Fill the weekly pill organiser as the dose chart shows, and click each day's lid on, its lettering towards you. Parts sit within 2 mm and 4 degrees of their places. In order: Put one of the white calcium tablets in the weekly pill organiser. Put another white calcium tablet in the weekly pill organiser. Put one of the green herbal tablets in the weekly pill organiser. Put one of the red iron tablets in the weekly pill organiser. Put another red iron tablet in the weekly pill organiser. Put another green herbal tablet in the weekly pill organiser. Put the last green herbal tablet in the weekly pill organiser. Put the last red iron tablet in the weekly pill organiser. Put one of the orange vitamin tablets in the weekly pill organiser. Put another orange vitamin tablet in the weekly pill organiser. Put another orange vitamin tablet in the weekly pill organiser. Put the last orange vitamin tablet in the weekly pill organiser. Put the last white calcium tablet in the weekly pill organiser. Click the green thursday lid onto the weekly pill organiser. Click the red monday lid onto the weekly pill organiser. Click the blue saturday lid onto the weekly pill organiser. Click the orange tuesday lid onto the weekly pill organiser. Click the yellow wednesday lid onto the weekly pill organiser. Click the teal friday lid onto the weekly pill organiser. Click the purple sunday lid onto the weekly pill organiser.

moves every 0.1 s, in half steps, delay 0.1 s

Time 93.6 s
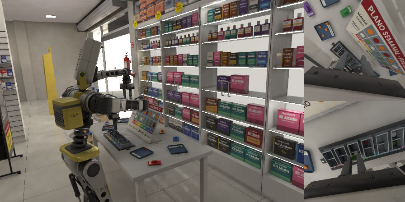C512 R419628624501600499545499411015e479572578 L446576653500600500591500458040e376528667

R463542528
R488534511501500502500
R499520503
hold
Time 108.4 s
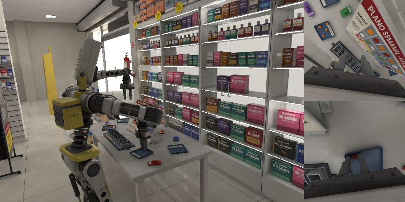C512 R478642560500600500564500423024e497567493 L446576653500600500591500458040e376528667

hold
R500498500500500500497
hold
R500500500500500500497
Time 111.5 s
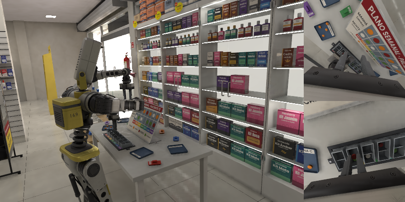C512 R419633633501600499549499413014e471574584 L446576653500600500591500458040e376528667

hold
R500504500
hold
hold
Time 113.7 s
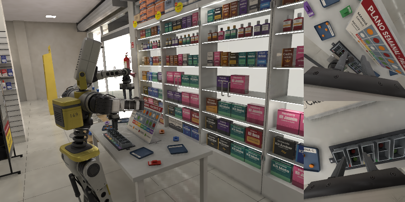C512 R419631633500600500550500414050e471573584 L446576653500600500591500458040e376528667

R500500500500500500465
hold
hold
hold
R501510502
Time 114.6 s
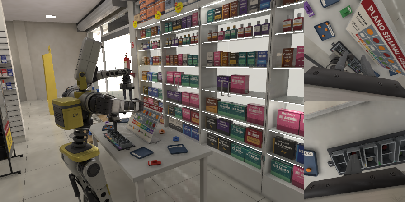C512 R419637634500600499550499413000e470575584 L446576653500600500591500458040e376528667

R500522500
R500512500
R500504500
hold
R501504497
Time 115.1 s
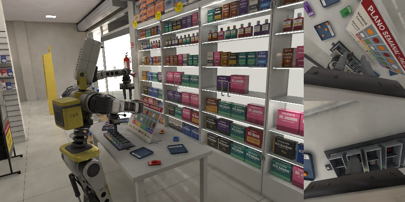C512 R419641635500600499550500413000e469578584 L446576653500600500591500458040e376528667

R503504496
hold
R501494497500500500500
R501474497
R500454500
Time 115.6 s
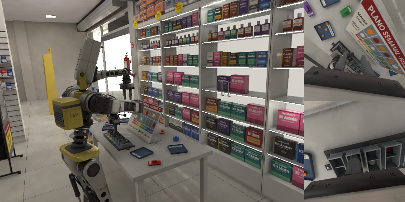C512 R419640634500600500550500413000e470577583 L446576653500600500591500458040e376528667

R500450500
R500464500
R500482500
R500496500500500500540
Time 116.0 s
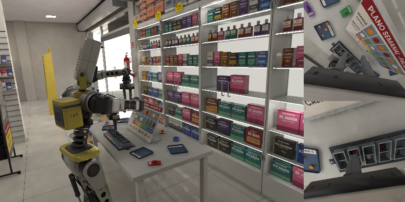C512 R419631634500600500550500413000e471573584 L446576653500600500591500458040e376528667

R500500500
hold
hold
hold
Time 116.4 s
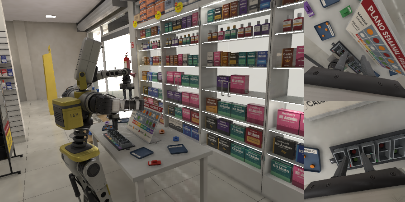C512 R419631634500600500550500413040e471573584 L446576653500600500591500458040e376528667

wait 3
R521498485500504500500 L500500500500500500488
R544496467500510500500 L496504502
R570492447500518500500 L485518510500502500500
R585490433500526500500 L470538520500504500500
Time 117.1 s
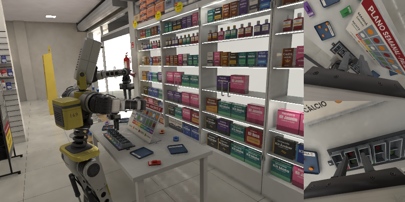C512 R424631631500600500547500412040e476572581 L446576653500600500591500458028e375528667

R595488425500534500500 L448560531500510500500
R597488422498538501500 L433576540500514500500
R599490421497540499500 L424584545500518500500
R597490422499542498500 L424586545500520500500
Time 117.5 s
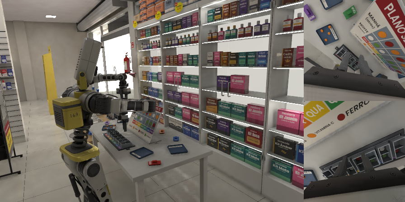C512 R443628615499600500525501403040e493571562 L436588659500600500588500452028e365535673

R597490422500544500500 L424588545500520500500e424544514
R599490421498544501500 L425588547500520500500e425538507
R597490422497544499500 L425586547500520500500
R598488424499542498500 L424586545501520502500
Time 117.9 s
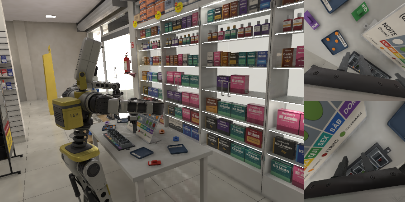C512 R464626598499600500493500400040e503569537 L420607669501600500580499440028e348544676

R598488424500540500500 L426588544501518502500
R597490422498538501500 L433584540500514500500
R598490424497534499500 L450568530500508500500
R593490426499528498500 L471550517
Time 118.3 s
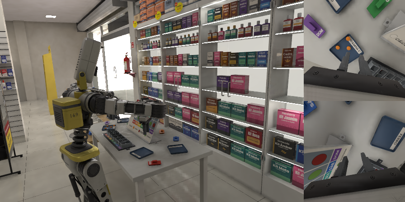C512 R485623582499600501463500407040e503565511 L404626679500600500571500430028e334553675

R575492440500518500500 L490530507
R553496458500510500500 L497516504
R528498479
L500502500
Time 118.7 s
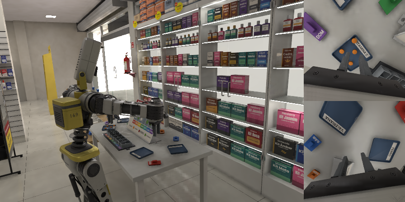C512 R501622569499600501450500413040e499563496 L400633681500600500570500429028e332556674

hold
hold
hold
L501518497
L503536496
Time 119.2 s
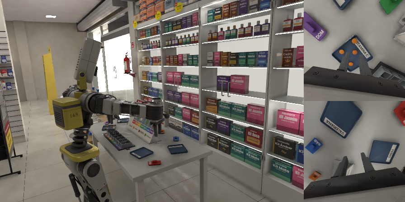C512 R502622568500600500450500414040e499563496 L400634681500600500570500429028e332556674

L501538497
L502530499
L502518499
L500510500
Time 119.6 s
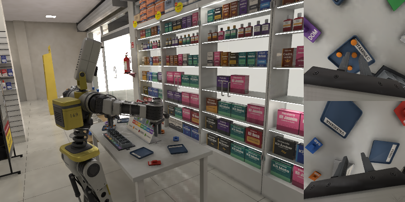C512 R502622568500600500450500414040e499563496 L401641681500600500570500429028e334558675

L500504500
hold
hold
L500500500500500500497
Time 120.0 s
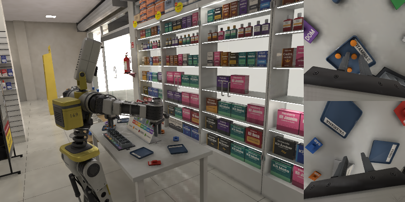C512 R502622568500600500450500414040e499563496 L401642680500600500570500429028e335559675

hold
L500500500500500500497
L500500500500500500497
L500500500500500500497
